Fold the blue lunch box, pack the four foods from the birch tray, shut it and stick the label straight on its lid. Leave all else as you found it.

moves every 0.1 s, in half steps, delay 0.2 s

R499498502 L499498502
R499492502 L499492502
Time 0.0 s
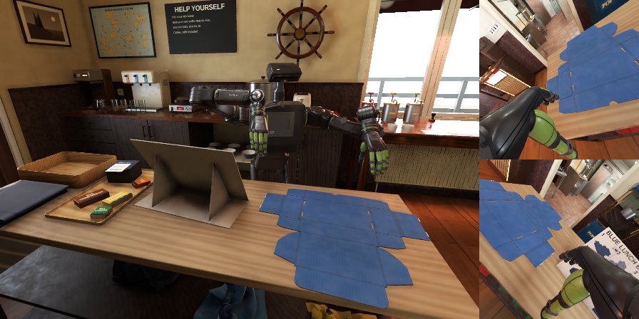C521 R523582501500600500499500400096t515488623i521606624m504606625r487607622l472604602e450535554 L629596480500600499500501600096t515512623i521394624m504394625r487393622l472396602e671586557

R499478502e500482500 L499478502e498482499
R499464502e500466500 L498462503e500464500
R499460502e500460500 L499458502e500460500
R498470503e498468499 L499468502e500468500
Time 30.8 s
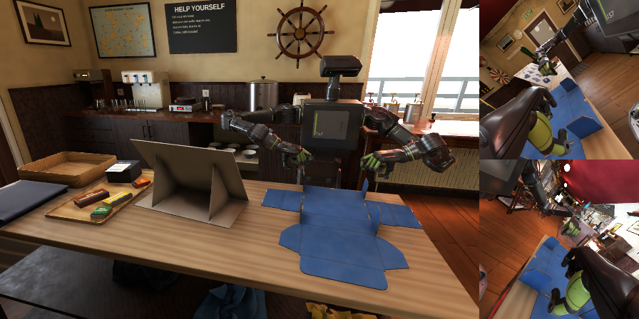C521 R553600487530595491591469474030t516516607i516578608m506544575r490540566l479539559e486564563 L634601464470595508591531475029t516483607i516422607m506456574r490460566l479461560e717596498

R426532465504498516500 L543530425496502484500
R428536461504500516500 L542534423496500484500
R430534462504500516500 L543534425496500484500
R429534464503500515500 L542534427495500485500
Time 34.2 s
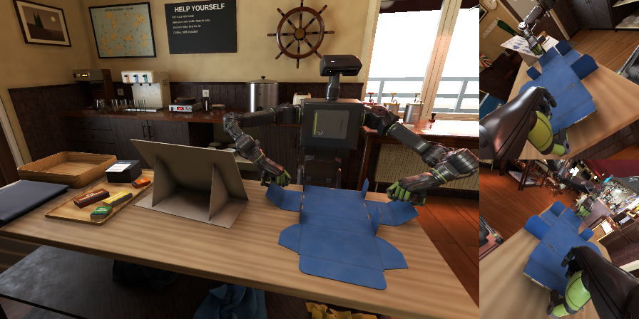C521 R538614473510599496595489472030t517516607i516578608m506544575r490540566l479539559e490565550 L641614439489599502596511473027t516481606i516422607m506456574r490460566l479461560e705592487

R515454497t499501499 L489454503t500501500
R513418498t499499500 L491418504t500502500
R508434502 L494432506t500503501
R504474505t500497501 L499472506t500503501
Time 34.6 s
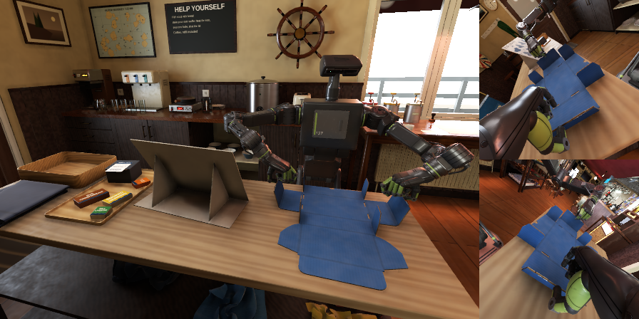C521 R542607471511599497595489472025t515521605i516578608m506544575r490540566l479539559e491562548 L637607440489599503596511473025t515479605i516422607m506456574r490460566l479461560e703589485

Lt500503501
Rt500497501 Lt500503500
Lt500502500
Rt500498500
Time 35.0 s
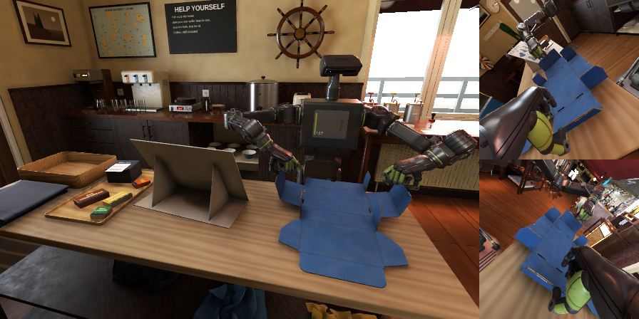C521 R543601471511599497595488472028t515518606i516578608m506544575r490540566l479539559e491561548 L637601440489599503596512473029t515483607i516422607m506456574r490460566l479461560e703587484

hold
Lt501501500
R499508502t501500500 L501510503
R499530502e500508500 L501532503
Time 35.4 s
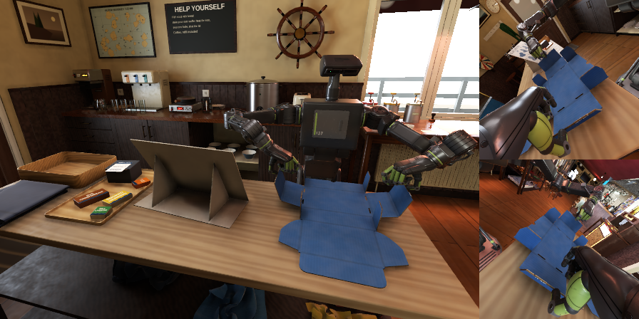C521 R543601471511599497595488472030t515516607i516578608m506544575r490540566l479539559e491561548 L637601440489599503595512473030t516485607i516422607m506456574r490460566l479461560e703587484

R499546502e501512498 L502546501t500500499
R501550503 L502550501t500499499
R495538504 L507538499
R484520507 L515520497
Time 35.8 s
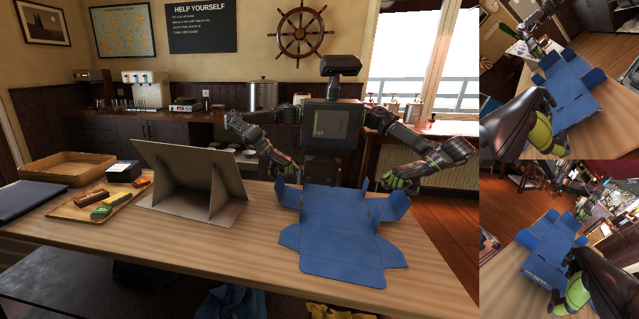C521 R542610471511599497595488472031t516515607i516578608m506544575r490540566l479539559e491564548 L637610440489599503595512473031t516485607i516422607m506456574r490460566l479461560e704591486

R476502509 L524504495
R471490511 L529490494t499499499
R479466509t500501499 L524466495
R496438502 L506438501
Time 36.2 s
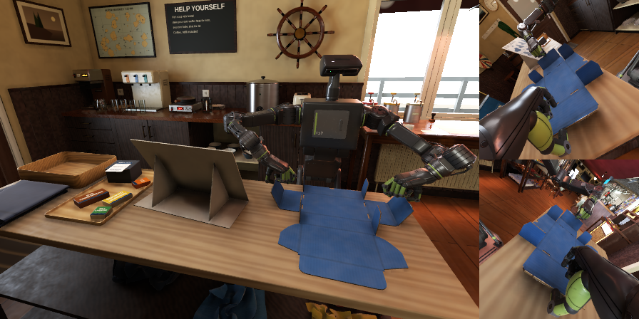C521 R537612473511599497595488472031t516516607i516578608m506544575r490540566l479539559e490565551 L642612439489599503595512473030t516484607i516422607m506456574r490460566l479461560e705591487

R507440499 L495438504
R506468501 L495466504t500501500
R502492501
Rt499500500
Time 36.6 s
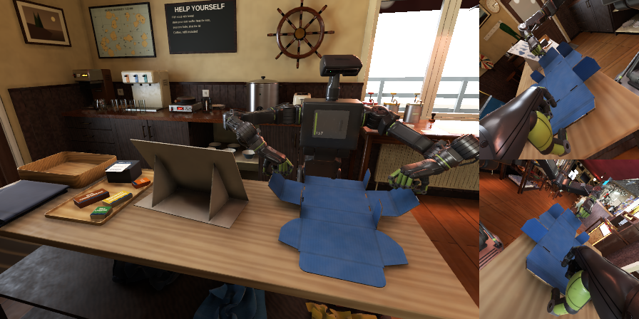C521 R537602473511599496595488472029t516517607i516578608m506544575r490540566l479539559e490562551 L642602439489599503595512473029t516483607i516422607m506456574r490460566l479461560e705587485

Rt499499500 Lt500501500
hold
hold
hold
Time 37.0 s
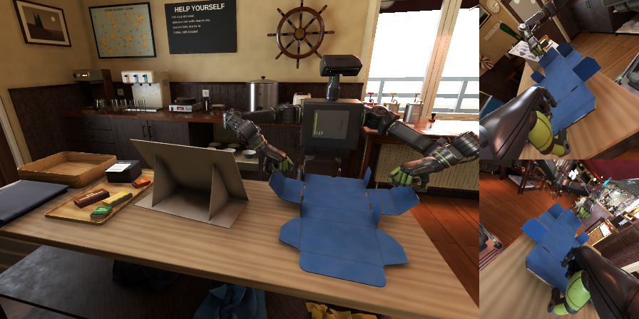C521 R537602473511599497595488472030t516516607i516578608m506544575r490540566l479539559e490562551 L642602439489599503595512473030t516484607i516422607m506456574r490460566l479461560e705587485

R501520503e499500502 L501522503
R501542503 L501544503
R502552501 L499552502
R499550502 L502550501
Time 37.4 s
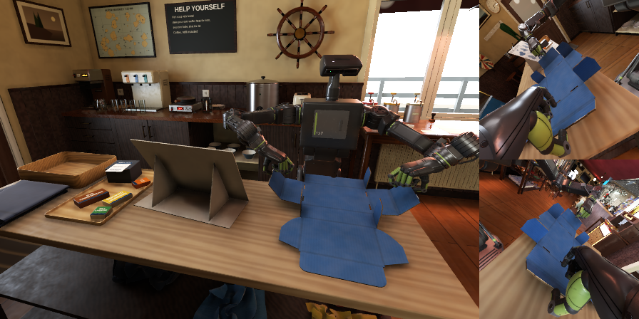C521 R537606473511599497595488472030t515516607i516578608m506544575r490540566l479539559e490563551 L642607439489599503595512473030t516484607i516422607m506456574r490460566l479461560e705589486

R493538505 L507540499
R485526505t501500500 L515528497e509504508
R482520508 L520520498
R479518509 L524518495t500499499
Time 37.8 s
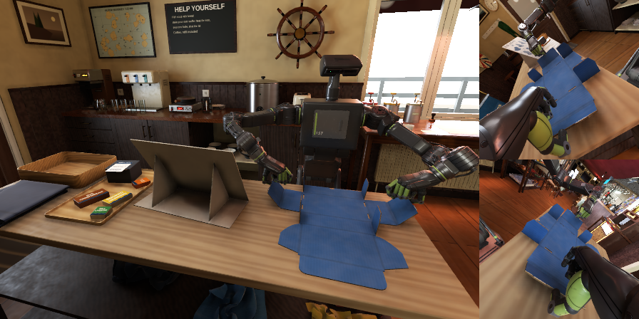C521 R536616473511599497595488472030t516516607i516578608m506544575r490540566l479539559e490566551 L643616438489599503595512473031t516485607i516422607m506456574r490460566l479461560e706592488

R476514509 L526514494
R474508508 L528508495
R473496507 L528496495t500501500
R476482509 L524480495t500501500
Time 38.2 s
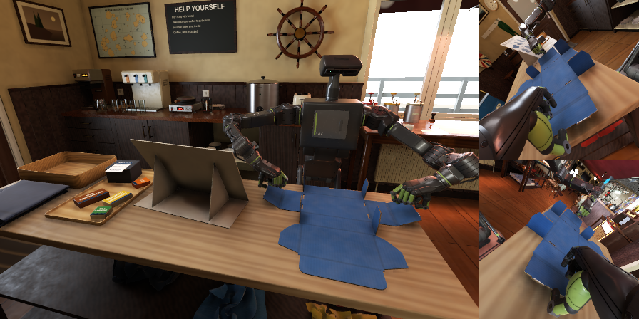C521 R531619475512599497595488472030t516516607i516578608m506544575r490540566l479539559e489568554 L648619437489599503595512473029t516483607i516422607m506456574r490460566l479461560e708593490

R495452504e497476505 L505450499
R518424497 L483426506
R548420488 L453420514
R567434483 L435432521
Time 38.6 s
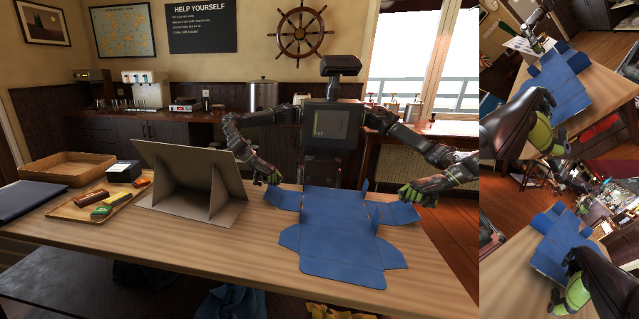C521 R528612475512599496595488472030t516516607i516578608m506544575r490540566l479539559e488564554 L651613436489599503595512473030t516484607i516422607m506456574r490460566l479461560e708589488

R549462487 L453462514
L483486506
R502496501
hold
